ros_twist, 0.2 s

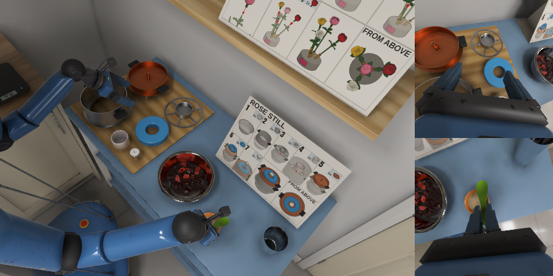R 566 -308 123, 40 10 -91, 22 -98 -1, 13. L 488 273 188, 69 -7 -72, -10 -100 0, 94. Base. Camera 389 -522 1050, 28 47 -83, 90 -42 6

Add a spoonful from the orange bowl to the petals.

right_twist: {linear: {x: -0.138, y: 0.041, z: 0.064}, angular: {x: -0.09, y: 0.63, z: -0.22}}
right_gripper: {position: 0.000}
left_twist: {linear: {x: 0.000, y: 0.000, z: 0.000}, angular: {x: 0.00, y: 0.00, z: 0.00}}
left_gripper: {position: 0.094}
cmd_vel: {linear: {x: 0.000, y: 0.000}, angular: {z: 0.00}}
